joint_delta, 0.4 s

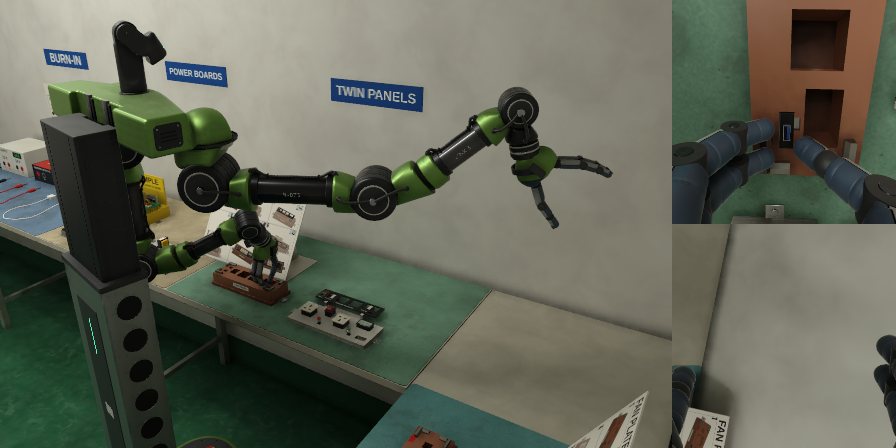R joints 50 82 48 0 -116 0, 597 -841 1366, 52 -63 -58, 37 -45 81, 126, tips 0 -75 146, 12 73 146, -12 74 147. L joints -37 -8 123 -27 -87 -141, 394 47 889, -4 3 -100, 99 15 -4, 13, tips 0 16 145, 12 -15 147, -12 -14 146. Torso joints 639. Base. Camera -551 -1365 1831, 61 68 -41, 74 -67 -2

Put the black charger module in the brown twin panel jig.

Ri500500500m500500500 L501508517501479488501t500500500i500500500m500498500 B500500500
